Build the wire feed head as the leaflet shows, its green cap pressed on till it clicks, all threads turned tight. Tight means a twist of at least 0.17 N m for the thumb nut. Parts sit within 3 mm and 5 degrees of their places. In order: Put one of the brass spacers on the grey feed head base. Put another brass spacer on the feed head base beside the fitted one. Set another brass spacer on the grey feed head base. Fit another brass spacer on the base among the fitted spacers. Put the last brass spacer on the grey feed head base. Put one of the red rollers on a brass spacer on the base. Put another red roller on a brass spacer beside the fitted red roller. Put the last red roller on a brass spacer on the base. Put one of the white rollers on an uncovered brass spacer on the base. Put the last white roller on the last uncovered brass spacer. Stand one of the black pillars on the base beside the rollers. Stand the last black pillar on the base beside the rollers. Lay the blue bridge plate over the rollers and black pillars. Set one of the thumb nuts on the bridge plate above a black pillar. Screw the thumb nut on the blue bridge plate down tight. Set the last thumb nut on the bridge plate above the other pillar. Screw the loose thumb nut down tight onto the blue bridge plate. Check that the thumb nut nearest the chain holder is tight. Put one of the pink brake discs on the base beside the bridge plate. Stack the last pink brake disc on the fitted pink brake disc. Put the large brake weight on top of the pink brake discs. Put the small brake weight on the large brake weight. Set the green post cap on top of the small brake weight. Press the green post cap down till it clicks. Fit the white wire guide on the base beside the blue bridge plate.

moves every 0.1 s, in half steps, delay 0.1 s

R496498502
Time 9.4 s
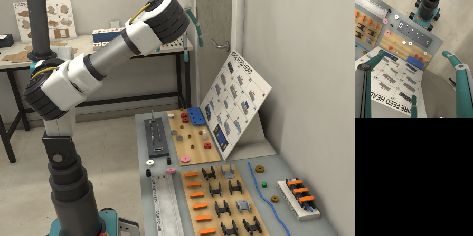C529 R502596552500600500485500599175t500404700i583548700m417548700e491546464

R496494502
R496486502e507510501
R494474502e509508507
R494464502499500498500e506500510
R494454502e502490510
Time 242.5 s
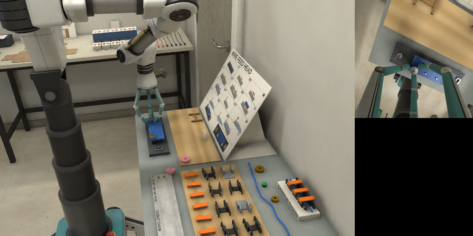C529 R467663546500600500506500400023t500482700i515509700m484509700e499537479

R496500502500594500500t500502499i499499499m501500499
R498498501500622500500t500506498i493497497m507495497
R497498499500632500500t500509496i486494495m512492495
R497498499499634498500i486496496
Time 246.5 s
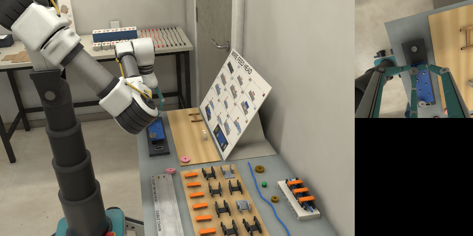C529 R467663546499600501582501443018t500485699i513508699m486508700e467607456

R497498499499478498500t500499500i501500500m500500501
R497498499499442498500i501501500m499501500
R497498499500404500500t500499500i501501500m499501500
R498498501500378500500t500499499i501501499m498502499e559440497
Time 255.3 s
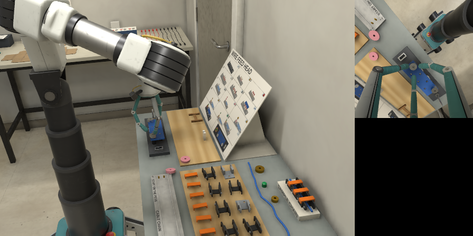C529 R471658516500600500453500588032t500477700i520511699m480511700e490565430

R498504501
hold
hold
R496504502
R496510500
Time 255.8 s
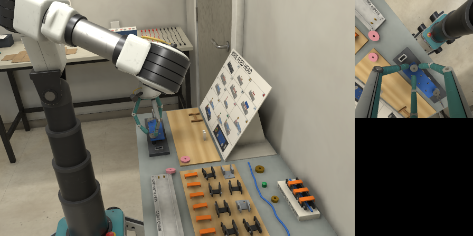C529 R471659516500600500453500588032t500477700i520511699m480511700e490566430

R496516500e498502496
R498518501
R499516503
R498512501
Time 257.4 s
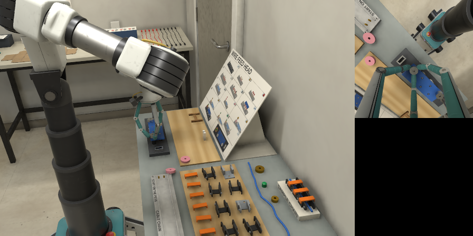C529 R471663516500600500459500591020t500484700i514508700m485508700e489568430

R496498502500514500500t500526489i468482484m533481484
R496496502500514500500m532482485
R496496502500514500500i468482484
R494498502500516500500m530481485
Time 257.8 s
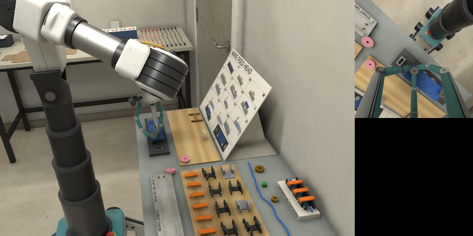C529 R471664516500600500467500594017t500486698i514507699m487508699e488569430

R494498502500516500500
R494496502500516500500
R494496502500514500500i466484484m529480485
R494498502500512500500
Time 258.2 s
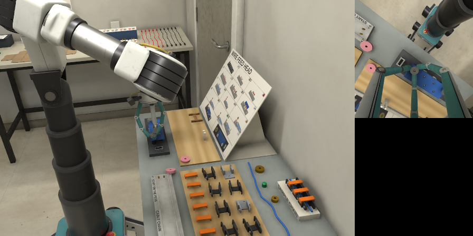C529 R471664516500600500477500597017t500486698i515506699m488509699e487570429

Ri465486483m528479485
R494496502500506500500
R494496502500506500500i465486483m528478485
R494496502500506500500
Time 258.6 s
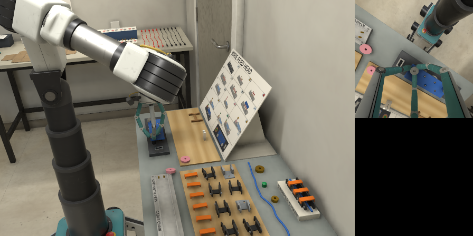C529 R471664516500600500480500598017t500486698i514506699m488510699e487571429

R497496503500506500500t500524491i466487484m528476485
R499496503499508498500t500521492i470490487m525478487
R499498503499512498500t500516495i476494491m520481490
R499498503500514500500t500517494i474493490m522479489
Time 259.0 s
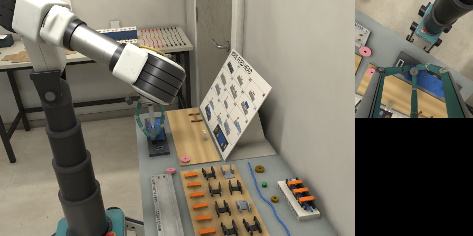C529 R471664516500600500485500599017t500486698i513506699m486510699e487571429

R499496503500514500500t500520493i470492488m525477487
R499498503500514500500t500523491i467490486m527475485
R499498503500514500500t500524491i465490485m528474484
R499498503500512500500i465491485
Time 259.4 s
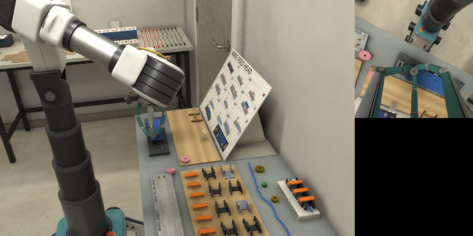C529 R471664516500600500493500600017t500486698i513505698m487510699e486572429

R499496503500510500500i465492485m528473484
hold
R499496503500506500500i465494485m527472484
R499498503500506500500
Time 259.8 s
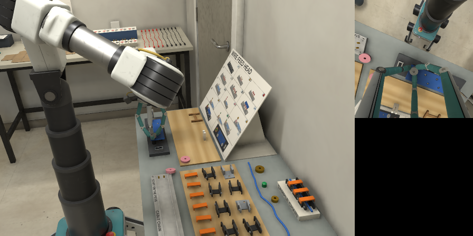C529 R471664516499600500498500600016t500486698i513505698m487510699e486573428

R499498503500506500500i464495485m526471484
R499496503500506500500
R501496502500506500500
R501498502500506500500i464496485m526470484
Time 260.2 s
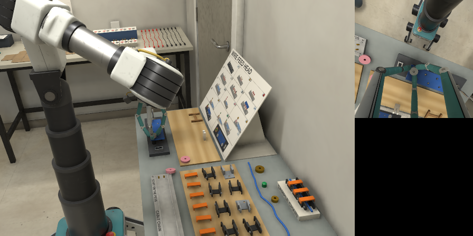C529 R471664516499600500501500600016t500486698i513505698m487510699e486574428

R501498502499506498500
R498498501500498500500i464497485m525469483
hold
hold
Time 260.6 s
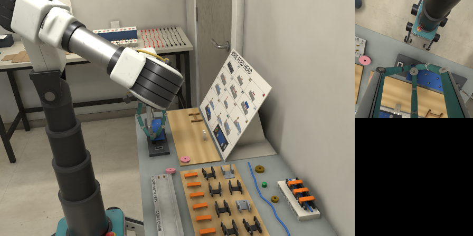C529 R471664516499600500501500600016t500486698i513505698m486510699e485574428

Ri464498485m525469483
hold
R499498503t500514495i477498492m516480491
R499498503500504500500t500502499i496499499m503497499
Rt500499500i501500500m500501500
Rt500499500i501501500m499501500
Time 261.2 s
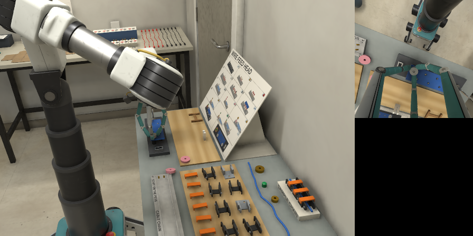C529 R471664516499600500501500600019t500485699i514505699m485510699e485574428

Rt500499500i501502500m498500500
R496496502t500498500i501502500m497500500
R500488500t500492500i506506500m493503500
R508472493t500488500i509508500m491504500
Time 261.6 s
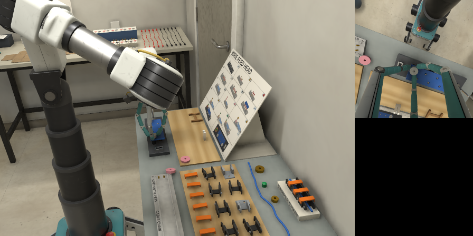C529 R471663516499600500502500600024t500482699i516506699m483511699e485574428

R525462477m494503500
R554466452499502498500m497501500
R579476429499504498500
R597490415
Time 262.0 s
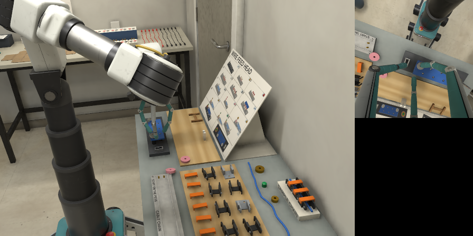C529 R479658509500600500503500600044t500471699i525514699m475514699e484567419

R600504411498504501500
R598524417498506501500
R581542430e476486458
R552556453499504498500e484500476
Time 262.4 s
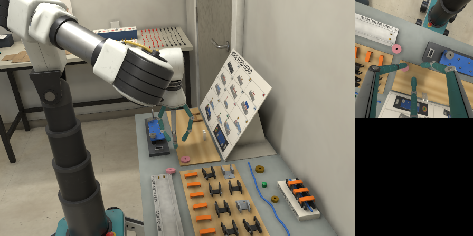C529 R496661494499600500506500600044t500471699i525514699m475514699e480562409

R524554475e490512491
R508534493
hold
hold
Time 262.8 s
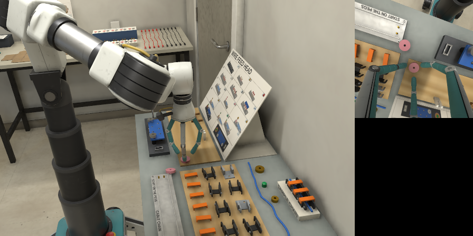C529 R500668490500600500507500600044t500471699i525514699m475514699e479563408

hold
R496504502
R496512502
R496518502
R499520503
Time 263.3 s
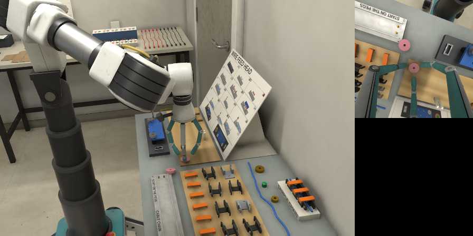C529 R500669491500600500507500600044t500471699i525514699m475514699e479564408

R499518503
R498512501
R498506501
hold
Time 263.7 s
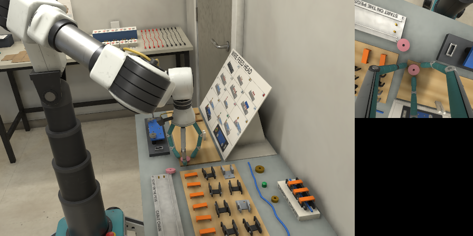C529 R500673491500600500507500600044t500471699i525514699m475514699e478566409

hold
Rt500504501i496498501m504498501
hold
Rt500504500i496498500m504498500
Rt500505500i495498500m505497500
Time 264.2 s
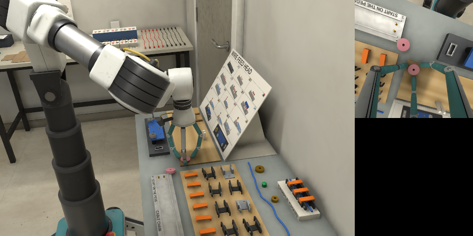C529 R500673491500600500507500600040t500474700i523513700m477513700e478566409

Rt500505500i495498500m505497500
Rt500505500i495498500
Rt500505500i495497500m505497500
Rt500503499i497498499m504498499
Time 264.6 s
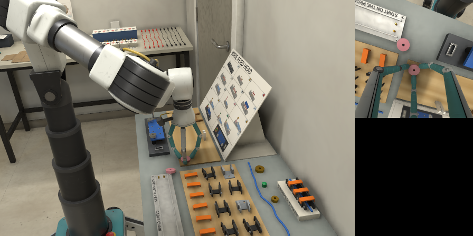C529 R500673491500600500507500600031t500479700i519511700m481511700e478566409

Rt500507497i490494496m511494496
Rt500512496i484490494m517490494
R495490504500502500500t500514495i482490493m519489493
R491468510500506500500t500513496
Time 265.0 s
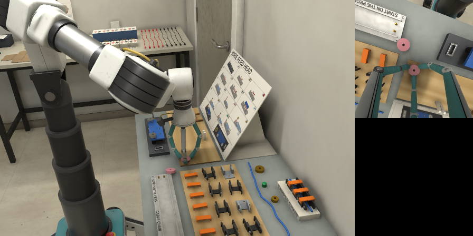C529 R500673491500600500507500600027t500481699i518510699m482511699e478566409

R484448535500514500500i483491494
R467442568500522500500m518489493
R454452599500526500500
R446464617500528500500e538522582
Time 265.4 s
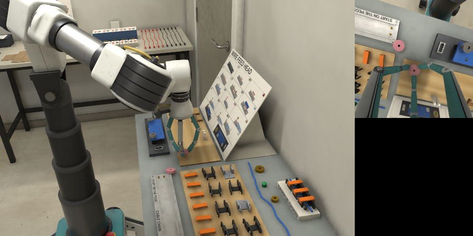C529 R496665498500600500516500599027t500482699i518510699m482511699e482566414

R442474623498528501500
R442476623500530500500
R442478623500530500500
R442478623500530500500
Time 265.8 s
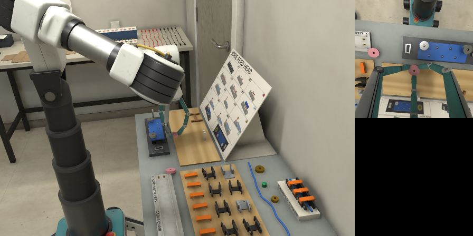C529 R488661516500600500531500595027t500482699i518510699m482511699e487570427

R442478623500530500500i482492494m518488493e516530612
R442478623502530499500e510526615
R442478623502530499500
R442480621502530499500
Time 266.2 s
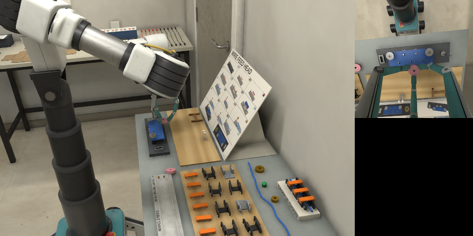C529 R477657541500600500550500587027t500482699i517511699m482510699e490578454

R447484608501526502500
R458490587500520500500
R472498559502514499500
R484504530
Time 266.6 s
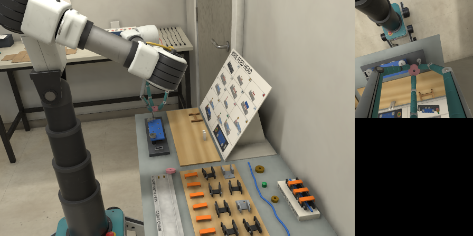C529 R470655557500600500562501579027t500482699i517511699m482510699e488581468

R493506509i483491494m519490493
R498506501
hold
R499502503
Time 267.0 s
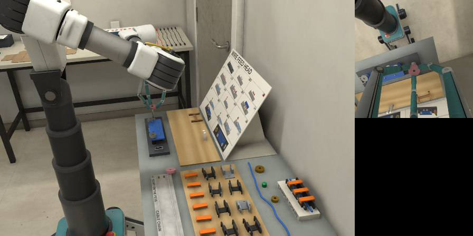C529 R468656561500600501564500577027t500482699i517511699m482510699e487582471

hold
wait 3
R496498500498500501500
R496502500
R496506500
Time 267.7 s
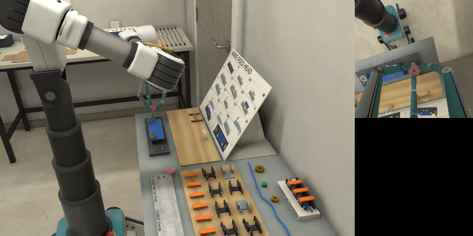C529 R468656561500600500564500577027t500482699i517511699m482510699e487583471

R498510501
R498510501
R498512501
R498512501
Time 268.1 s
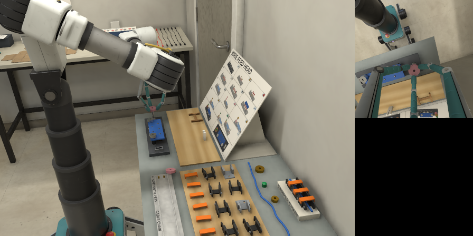C529 R468658561500600500564500577027t500482699i517511699m482510699e487583471

R498512501
R498512501
R496512502
R497512503
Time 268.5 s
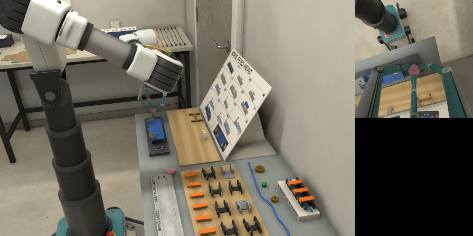C529 R468661561499600500564500577027t500482699i517511699m482510699e486585471

R499512503
R499510503t500511497
R498510501
R498512501
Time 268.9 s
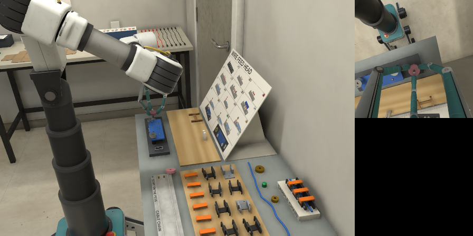C529 R468663561499600500564500577027t500482699i517511699m482510699e485585471

R498512501
R498512501
R498512501e502498499
R496512502
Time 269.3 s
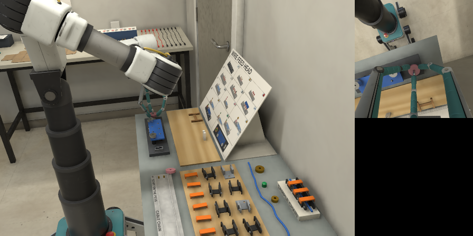C529 R468665561500600500564500577027t500482699i517510699m482510699e485586471

R497510503
R496510502
R498512501
R498512501
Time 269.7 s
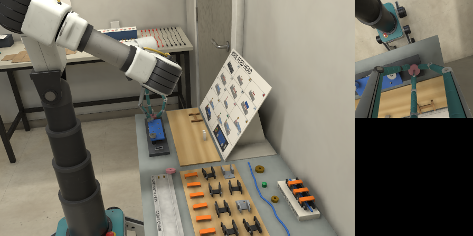C529 R467667561500600500564500577027t500482699i517510699m482510699e485586471

R498510501
hold
hold
Rt500509498i487494496m515492495
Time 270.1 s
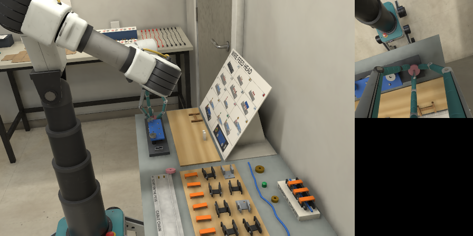C529 R468669561500600500564500577027t500482699i517510699m482510699e484587471

R499498503500502500500t500503500i496498499m505497499
Rt500499500i501500500m499500500
Ri501501500m499501500
R498496501t500498500i501501500m499501500
R498490501t500498500i502501500m498501500
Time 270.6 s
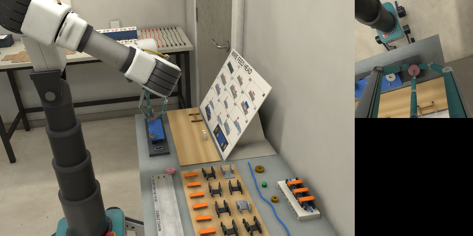C529 R468669561500600500565500576030t500480699i519511699m480511700e484587471

R498468501499498498500t500494500i505503500m495503500
R499442498497494499500t500494500
R504420479496488500500m497502500
R509412453492480501500t500498500
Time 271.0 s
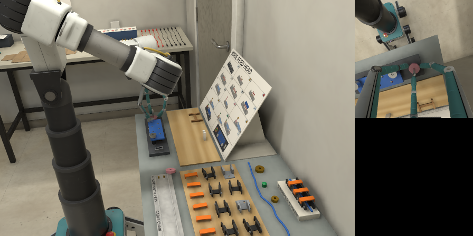C529 R468664561500600500564500577041t500474699i523514699m476514700e485585471

R519430419487476501500
R523456393486474502500e526452422
R527482376486474502500e519458404
R529494371486474503500e511462396
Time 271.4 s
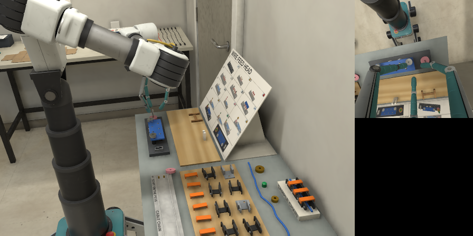C529 R471652545500600493551506586043t500472699i524514699m475514700e491575458

R529498371486474503500e504464394
R529498371486474503500e498464395
R529498371486474503500e492462397
R529498371487474505500
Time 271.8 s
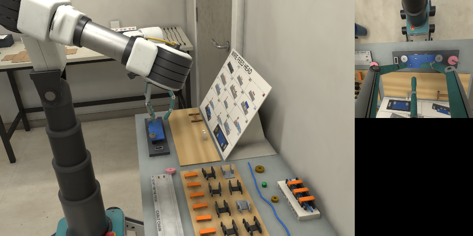C529 R476651524500599487539512591043t500472699i524514699m475514700e492571444

R529498371487474505500
R528500374485474506500
R528508374485474506500
R529518380485474506500
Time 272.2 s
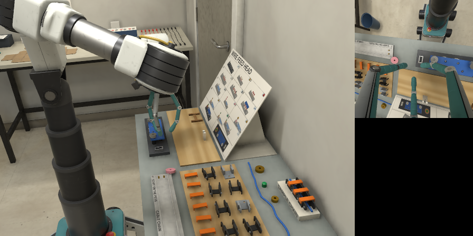C529 R482651500500598480523520595043t500472699i524514699m475514700e488564426

R522548400487476505500
R515576427487478505500e480508467
R507584458491482504500
R503572481493488503500
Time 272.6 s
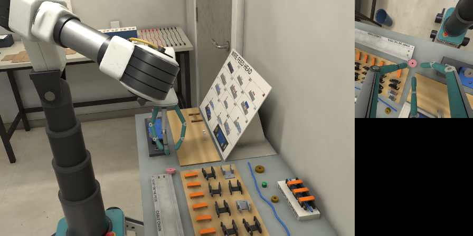C529 R486659481499596472508528596043t500472699i524514699m475514700e483563414

R500546496
R497524499
R498508501
hold
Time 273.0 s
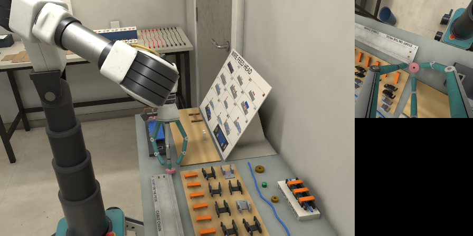C529 R487669478499595469502531595043t500472699i524514699m475514700e483566416

hold
hold
R498500501
R497504499
R499508498
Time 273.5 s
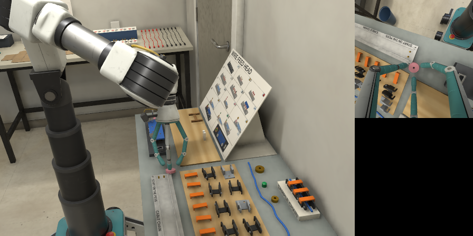C529 R487670478500595469502531595043t500472699i524514699m475514700e483567416

R498510496
R498512496
R497512497
R497512497
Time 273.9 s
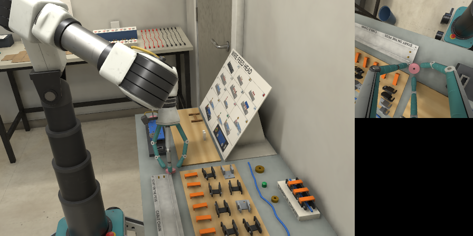C529 R487672477500595469502531595043t500472699i524514699m475514700e482567416

R497510499
R497506499
R498504501
hold
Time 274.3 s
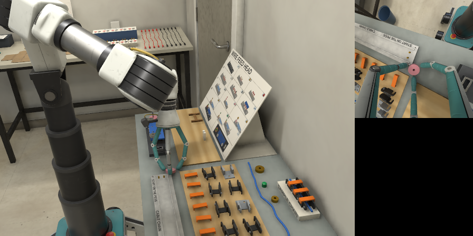C529 R487673477500595469502531595043t500472699i524514699m475514699e482568416

hold
Rt500502500i498499500m502499500
Rt500504500i496498500m504498500
hold
Rt500504500m504499500
R497500499t500504500i497499500m504499500
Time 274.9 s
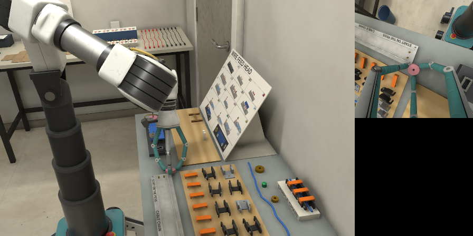C529 R487674477500595469502531595035t500476699i521511699m478511699e482568416

Rt500504501i497499501
Rt500504501i497499501m504499501
Rt500501500i500500501m501500500
Rt500505498i494496498m507496498
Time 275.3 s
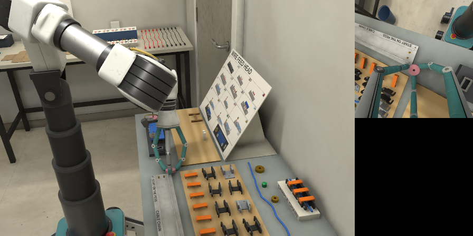C529 R487673477500595469502531595030t500479700i519511700m481511700e482568416

Rt500511496i487492495m514492495
R498496501t500514495i483490494m517490494
R497474503501504497500i484491494
R496446512503506497500t500512496
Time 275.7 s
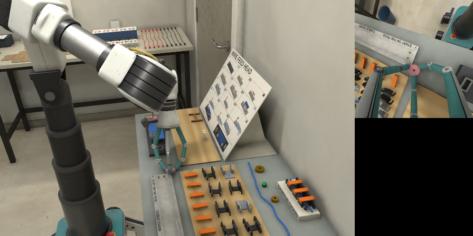C529 R487673477499595469502531595027t500481699i518511699m482511699e482568416

R491424541507512495500i484490494
R482420572509518496500
R473436602511520495500e529496549
R469456621511522495500e533510571
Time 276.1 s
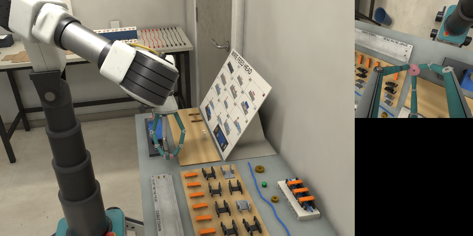C529 R485662485500596474511526596027t500481699i518511699m482511699e483566416

R469472630511522495500e530522585
R468478632511522495500e526526589
R467480630514522497500e519526589
R467480630514522497500
